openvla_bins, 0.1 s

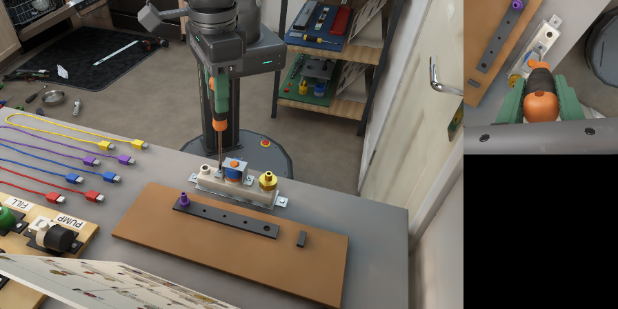R -23 -93 569, 2 73 68, -35 -63 69, 31. Camera 527, 0 -74 -67

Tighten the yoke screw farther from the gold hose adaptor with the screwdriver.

128 129 129 128 112 113 51
